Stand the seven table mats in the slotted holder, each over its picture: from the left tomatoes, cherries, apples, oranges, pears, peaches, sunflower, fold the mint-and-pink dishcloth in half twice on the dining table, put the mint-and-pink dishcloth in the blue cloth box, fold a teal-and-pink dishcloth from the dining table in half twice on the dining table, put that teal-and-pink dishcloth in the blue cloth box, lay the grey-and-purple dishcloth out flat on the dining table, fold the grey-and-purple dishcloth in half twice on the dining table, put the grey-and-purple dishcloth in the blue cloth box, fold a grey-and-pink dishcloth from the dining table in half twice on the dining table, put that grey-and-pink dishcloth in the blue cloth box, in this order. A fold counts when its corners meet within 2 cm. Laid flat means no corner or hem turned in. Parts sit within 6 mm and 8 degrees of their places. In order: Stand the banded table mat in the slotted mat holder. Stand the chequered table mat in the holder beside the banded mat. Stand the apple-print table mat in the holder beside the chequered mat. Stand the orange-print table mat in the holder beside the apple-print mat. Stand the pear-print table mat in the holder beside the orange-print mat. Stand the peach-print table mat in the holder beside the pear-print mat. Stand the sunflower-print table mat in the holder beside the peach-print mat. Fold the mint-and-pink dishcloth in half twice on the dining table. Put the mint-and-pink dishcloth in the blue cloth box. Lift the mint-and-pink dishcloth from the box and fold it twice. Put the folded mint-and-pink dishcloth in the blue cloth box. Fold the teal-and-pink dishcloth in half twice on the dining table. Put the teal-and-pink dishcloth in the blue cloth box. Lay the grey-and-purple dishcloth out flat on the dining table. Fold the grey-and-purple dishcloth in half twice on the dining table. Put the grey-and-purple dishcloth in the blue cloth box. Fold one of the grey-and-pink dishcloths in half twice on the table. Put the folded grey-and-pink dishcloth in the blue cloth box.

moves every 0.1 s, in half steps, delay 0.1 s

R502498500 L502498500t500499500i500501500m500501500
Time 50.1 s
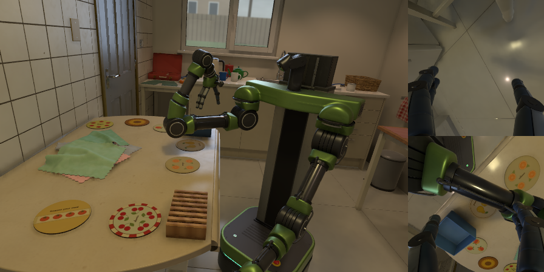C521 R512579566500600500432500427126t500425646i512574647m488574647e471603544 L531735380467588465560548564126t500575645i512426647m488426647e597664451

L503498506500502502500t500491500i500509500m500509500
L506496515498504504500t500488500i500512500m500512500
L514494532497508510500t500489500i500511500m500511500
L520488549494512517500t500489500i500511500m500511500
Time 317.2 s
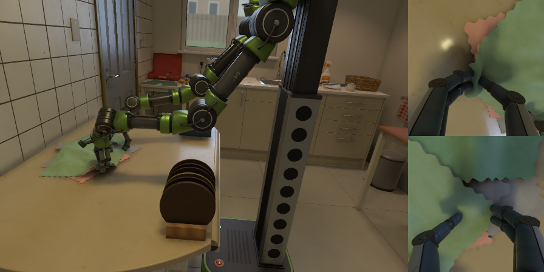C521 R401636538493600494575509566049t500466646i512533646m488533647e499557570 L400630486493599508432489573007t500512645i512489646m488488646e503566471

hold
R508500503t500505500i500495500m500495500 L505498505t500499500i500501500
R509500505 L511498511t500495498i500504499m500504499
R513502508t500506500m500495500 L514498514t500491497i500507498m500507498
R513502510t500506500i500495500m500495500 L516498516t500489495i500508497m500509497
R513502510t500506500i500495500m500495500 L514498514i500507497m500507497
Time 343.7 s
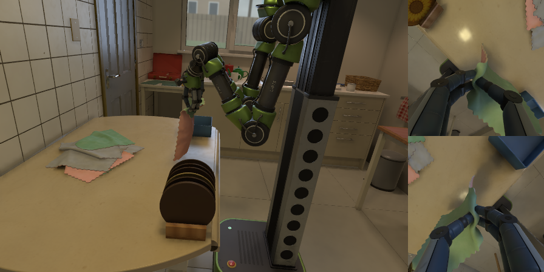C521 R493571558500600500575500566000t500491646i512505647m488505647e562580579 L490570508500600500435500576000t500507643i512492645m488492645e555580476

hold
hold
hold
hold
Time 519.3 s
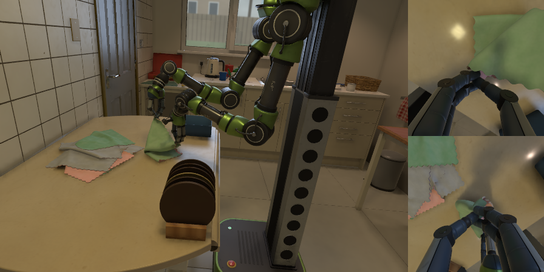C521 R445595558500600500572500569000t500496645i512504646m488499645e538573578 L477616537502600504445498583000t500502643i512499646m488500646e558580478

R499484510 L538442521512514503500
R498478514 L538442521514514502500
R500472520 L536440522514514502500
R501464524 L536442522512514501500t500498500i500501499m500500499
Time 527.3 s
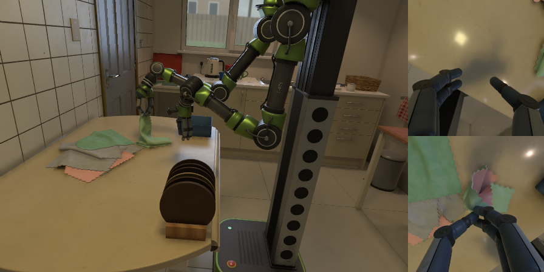C521 R427601576499600499579502562000t500496645i512504646m488499645e526566584 L482603515500600500456499590049t500534645i512467647m488467647e566581473

R482546530495500507500
R482546532495500507500
R482546532493500507500
R482544530493500509500
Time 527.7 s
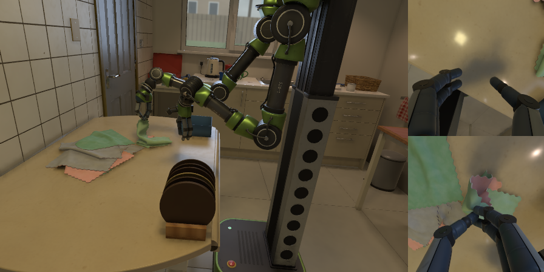C521 R423609581495600496578506562000t500496645i512504646m488499645e526566586 L482603515500600500456499590049t500534645i512467647m488467647e566581473

R484544530495500509500
R486542531495500509500
R488540531495500507500
R490538529495500507500
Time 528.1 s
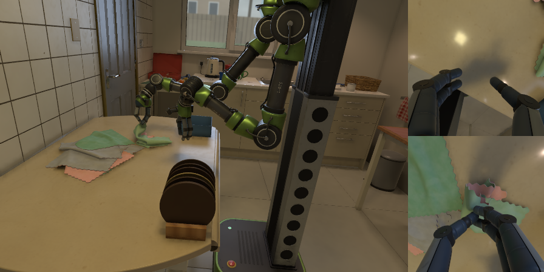C521 R420617587490599492578513561000t500496645i512504646m488499645e525565589 L482603515500600500456499590049t500534645i512467647m488467647e566581473

R491538527495500507500
R493538527495500507500
R493534525495500507500
R495528522495500507500
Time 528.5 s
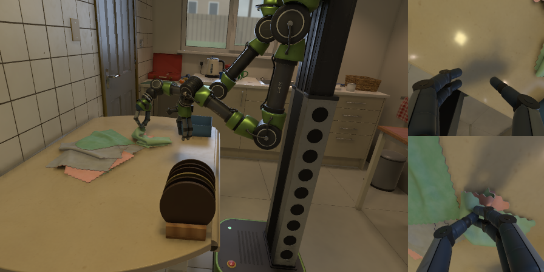C521 R418623591486598489577517561000t500496645i512504646m488499645e524565592 L482603515500600500456500590049t500534645i512467647m488467647e566581473

R498518514
R499510506
hold
R502500500
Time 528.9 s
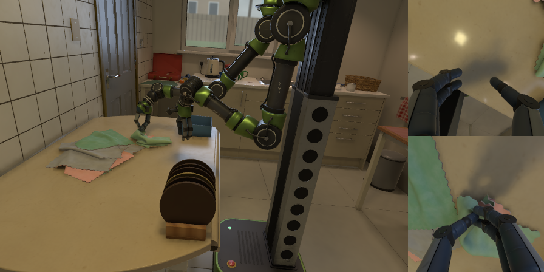C521 R417627593484598487577521561000t500497645i512504646m488499645e524564593 L482603515500600500456500590049t500534645i512467647m488467647e566581473

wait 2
R502496500t500517489i500486492m500489493
Rt500499497i500503498m500506499
R500492500t500479500i500518500m500524501
R500490500500500498500t500473502i500524501m500529502
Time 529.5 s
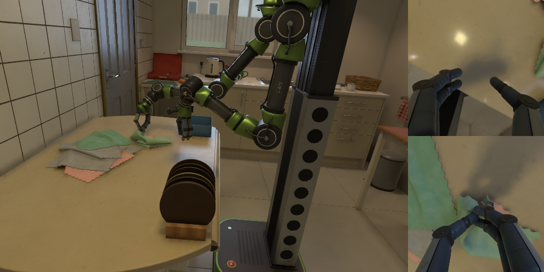C521 R417627593484598488577521561000t500492643i512507645m488506645e524564593 L482603515500600500456500590049t500534645i512467647m488467647e566581473

R500488502t500472502i500527502m500527502
R500488502502500498500t500484500i500517500
R500488502502500498500t500493500
R500486502502500498500i500503500
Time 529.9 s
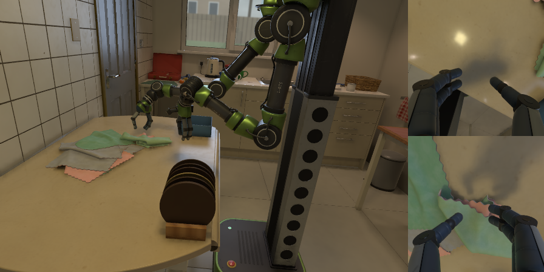C521 R417625594485598488577519561049t500466645i512532646m488532647e523564593 L482603515500600500456500590049t500534645i512467647m488467647e566581473

R506482501504498497500
R514476500505494495500
R527468497507488491500
R539464495509482489500
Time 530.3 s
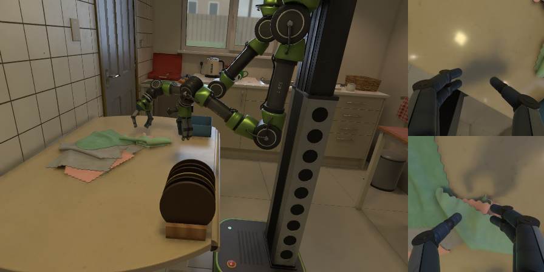C521 R419622594488599490576515563051t500465646i512533647m488533647e524564593 L482603515500600500456500590049t500534645i512467647m488467647e566581473

R551466492511478489500
R560476491509478489500
R566490488507478491500
R566502488507480493500
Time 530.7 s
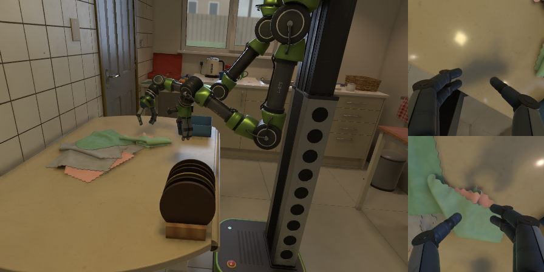C521 R428617593495600495568507573051t500465646i512533647m488533647e528567591 L482603515500600500456500590049t500534645i512467647m488467647e566581473

R568512486505482495500
R568516486504482497500
R568516486504482497500
R566516488504482497500
